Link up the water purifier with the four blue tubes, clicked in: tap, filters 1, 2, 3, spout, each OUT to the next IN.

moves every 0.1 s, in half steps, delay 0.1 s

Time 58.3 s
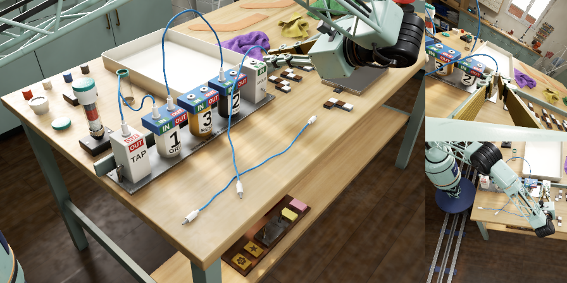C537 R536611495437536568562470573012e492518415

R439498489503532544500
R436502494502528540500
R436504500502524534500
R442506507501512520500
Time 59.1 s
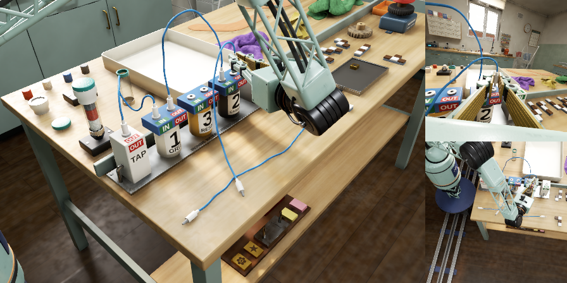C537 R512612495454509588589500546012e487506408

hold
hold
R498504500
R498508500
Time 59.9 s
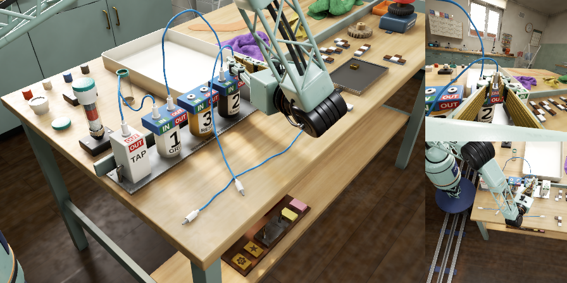C537 R511615495453510588588500547012e488507409

R500508500
R500506500
hold
hold
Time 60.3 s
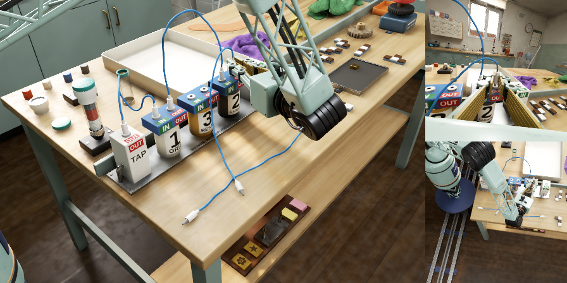C537 R511616495453509588588500547012e489509409

R500512500
R500518500
R500522500
R500522500
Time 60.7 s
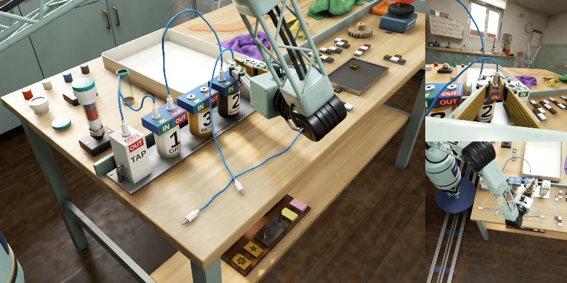C537 R511617495453509588588500547012e489510409

R498526502
R498528502
R498528502
R498524502
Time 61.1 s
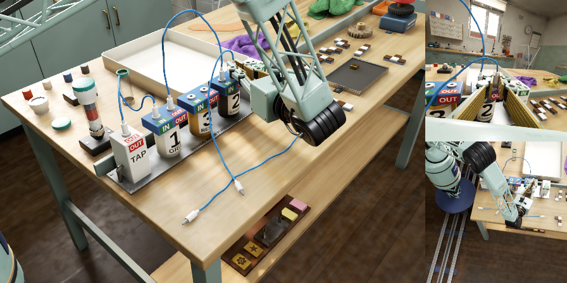C537 R511618495453507588588499547012e490512409

hold
hold
R498514502
R500506500
R500500500
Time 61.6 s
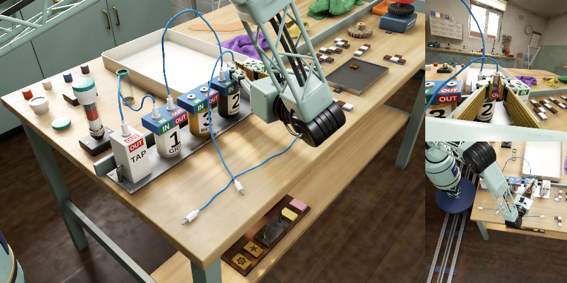C537 R511618495453507588588499547012e490512409

R500496500
hold
hold
R500496500502500500511
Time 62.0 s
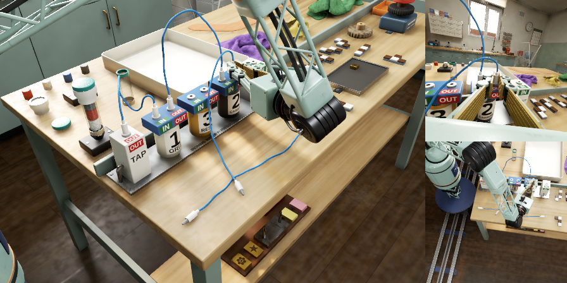C537 R511618495453510588588500547012e489510409

R500498498
hold
R500500500500500500500
R500502500
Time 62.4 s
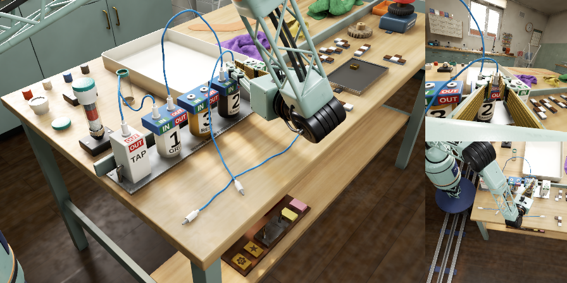C537 R511618495453510588588500547022e489510409

hold
hold
hold
R505500488
R512500471498500500500
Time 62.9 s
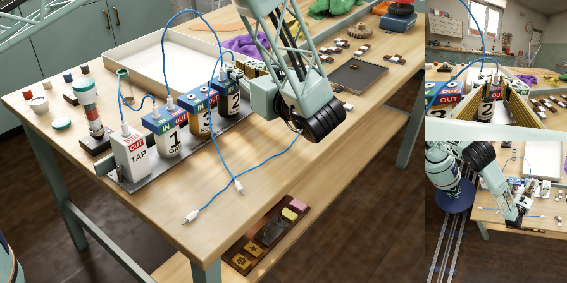C537 R511618495453510588588500547023e489510409

R521496443486502493500
R524494421469502486500
R517492411457504482500
R511500415451504479500
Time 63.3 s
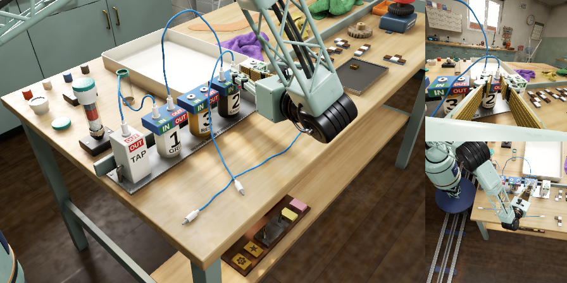C537 R515617483455521587589500546023e487503401

R501502414449502477500
R499504412447502477500
R497508414445502477500
R493512416445502477500
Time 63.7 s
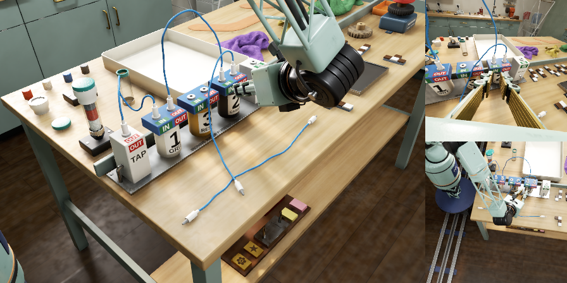C537 R516618465464555575591502542023e473480394

R489518416445502477500
R487520417445502477500
R487524417443502477500
R487528421443502477500
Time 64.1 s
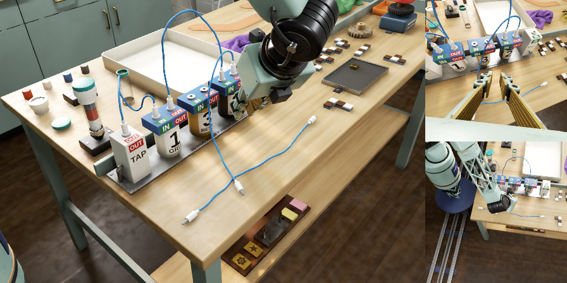C537 R514622446477583551593502538023e457462394

R488532425445502477500
R488534429447502479500
R488540437453502481500
R491542444461502484500
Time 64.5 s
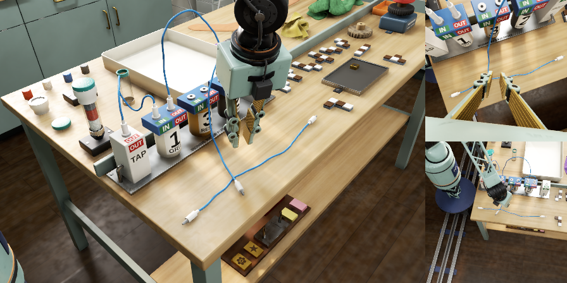C537 R511629429493598518594501534023e446453400

R493540454475500491500
R496536468
R497526480
R498512492
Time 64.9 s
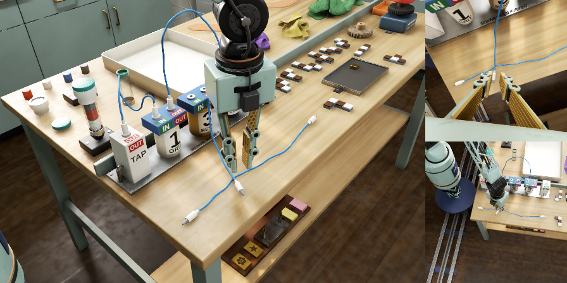C537 R510637419500600502594500533023e446454403

R500504496
hold
hold
hold
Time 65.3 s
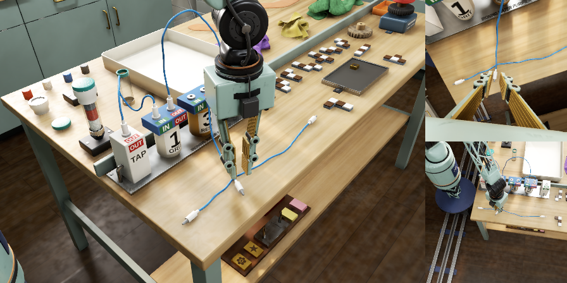C537 R510639417500600501594500533023e448455403

R500508500
R500516500
R500530500
R500538500
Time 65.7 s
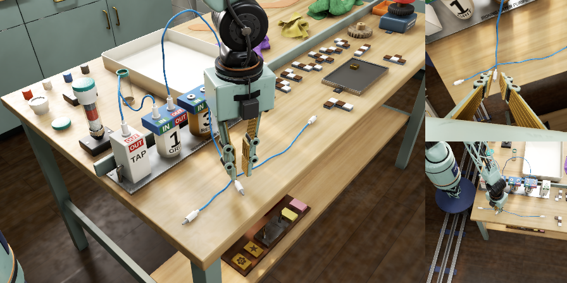C537 R510640417500600501594500534023e449456404

R500538500
R500528498500500498500
R500518498
R500510500498500500500
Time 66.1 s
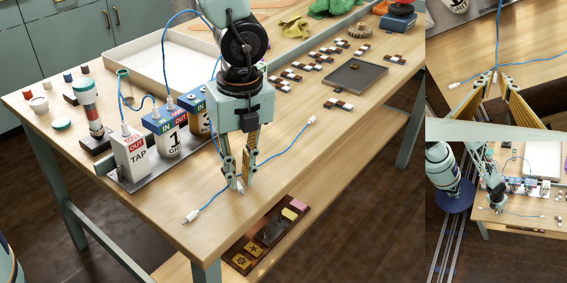C537 R510648417500600500594500534023e454460405

R504504502496500506500
R508502506495500512500
R512502505495500516500
R510502503495500516500
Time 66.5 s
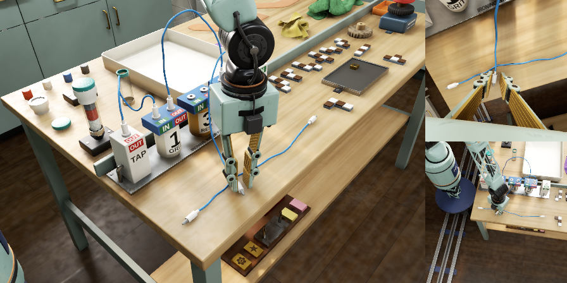C537 R511649417495600498594505534023e456463406

R508502502
hold
hold
hold
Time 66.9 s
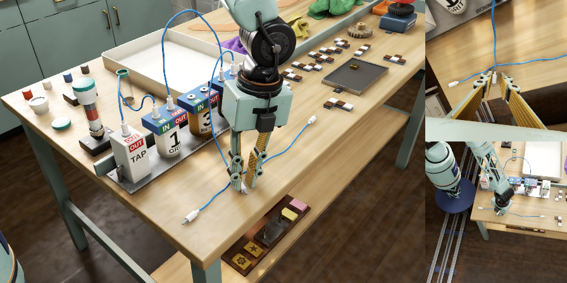C537 R512650418488599496593513533023e460467408

hold
R500500500500500500477
hold
hold
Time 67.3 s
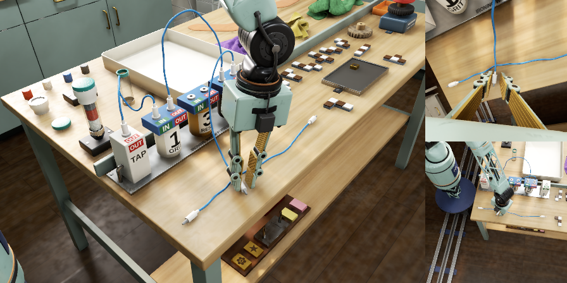C537 R512650418488599496593512533023e460467408

hold
hold
hold
hold
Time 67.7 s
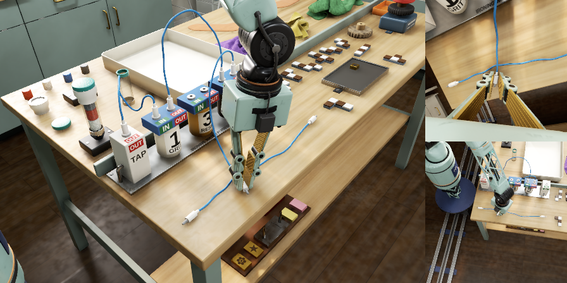C537 R512650418488599496593513533012e460467408

hold
R500486500
R502468502502500502500
R502452500517498509500
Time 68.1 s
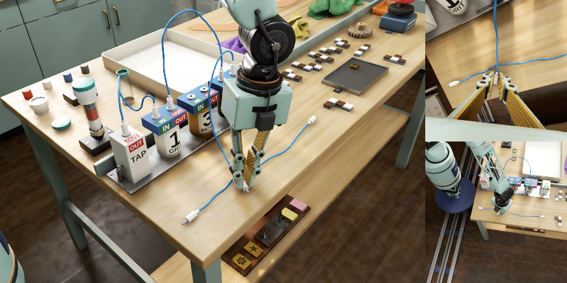C537 R512648418488599496593512533012e459466407

R504444498533496516500
R504440498547496523500
R502442502554496527500
R502446504556496527500
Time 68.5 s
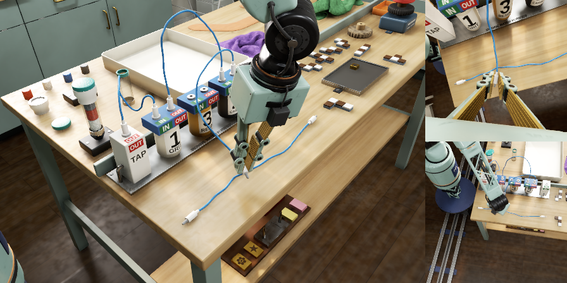C537 R513635418477596518591514539012e458463397

R498446506558496527500
R497446510558496525500
R495450514558496527500
R491452519558496527500
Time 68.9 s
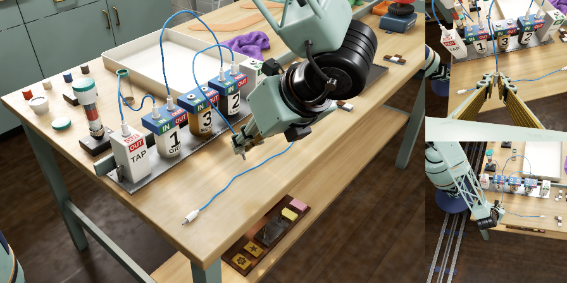C537 R512623420460577551587513548012e465470381

R489458521558496527500
R485460525558496527500
R484464531558494529500
R480470535558494529500
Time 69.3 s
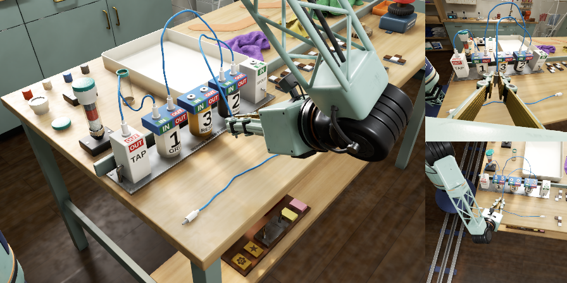C537 R509614425447544572583507556012e476484371

R476474541556496527500
R465474560545498523500
R452476579533498516500
R443486593519498509500
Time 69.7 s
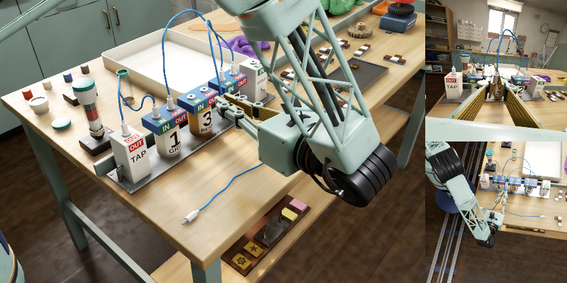C537 R503608436440508580580501560012e487502372

R439498598
R439512592
R444522579
R457524561
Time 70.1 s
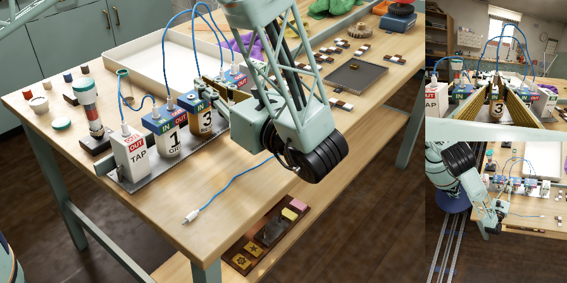C537 R490608457439502579579500561012e488502386

R468522542
R481514523
R493508510
R498504504
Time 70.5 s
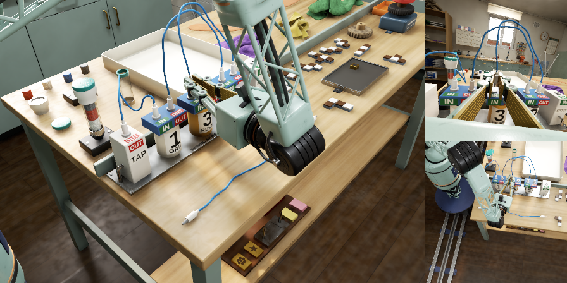C537 R484612465439502580580500561012e488503393

hold
hold
hold
hold
R500504498
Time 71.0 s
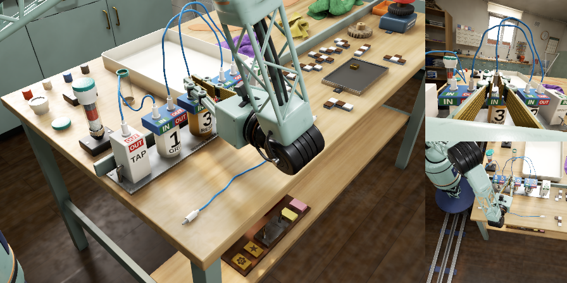C537 R484613465439503580580500561012e488502394

R500508498
R500512498
R500512500
R500514500
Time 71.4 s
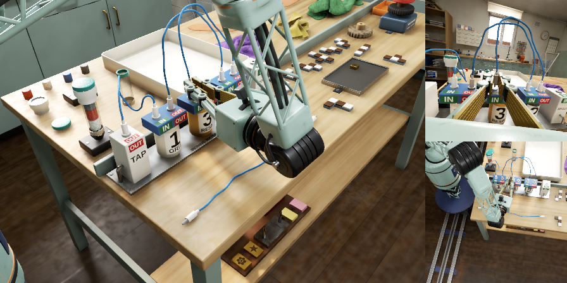C537 R484615465439502580580500561012e488504394

R500514500
hold
hold
hold
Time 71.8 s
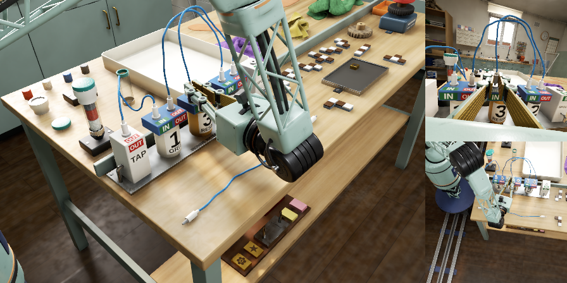C537 R484616465439502579580500561012e490506394

R500508500
R500516500
R500518500
R500520500
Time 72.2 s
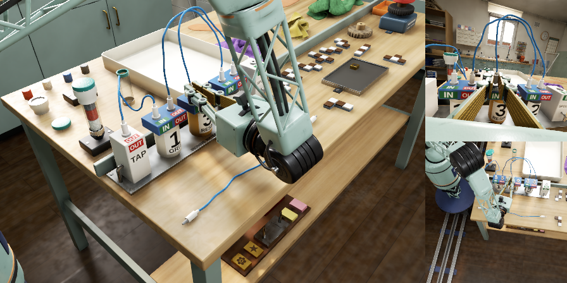C537 R484618465439501580580500561012e490507394

R500522502
R500520502
R500522502
hold
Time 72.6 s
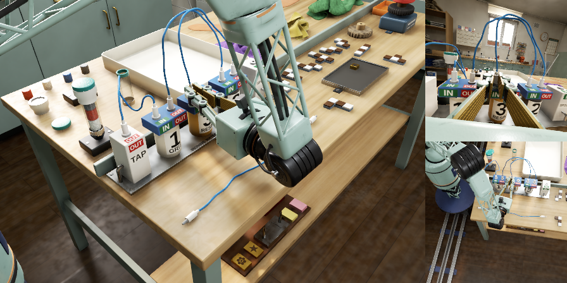C537 R484619465439500579579500561012e491509394

R500522502
hold
hold
R500514500
R500506500
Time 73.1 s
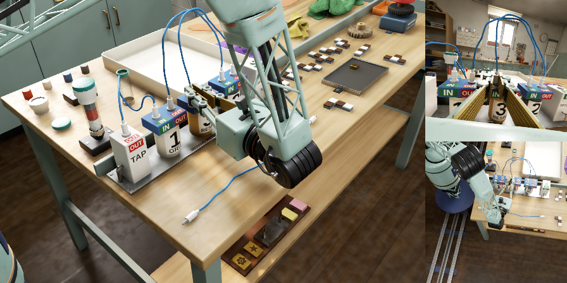C537 R484619465439499580580500561012e491510394

R500500500
R502496500
hold
R502496498
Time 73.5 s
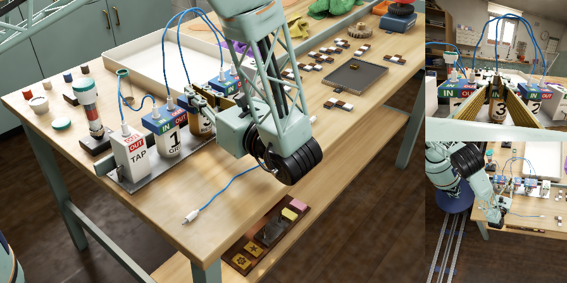C537 R484619465439502579579500561012e490508394

hold
hold
R502498498500500500511
hold
hold
